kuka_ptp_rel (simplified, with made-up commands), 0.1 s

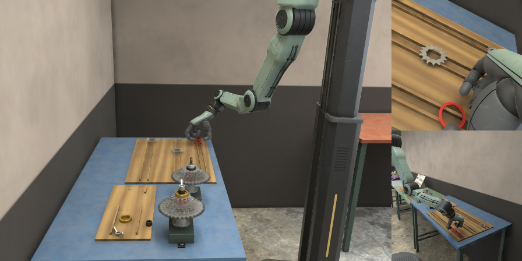R joints 61 26 60 39 -85 -69, 457 -391 38, -3 22 -97, 99 15 0, 31, tips 21 21 130, 21 91 132, 8 53 90, -13 49 80. Torso joints 752. Base. Camera 298 1452 678, 9 -95 -30, -99 -10 2

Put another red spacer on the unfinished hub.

PTP_REL {A1 0.01, A2 0.23, A3 -1.27, A4 0.07, A5 0.80, A6 -0.66}
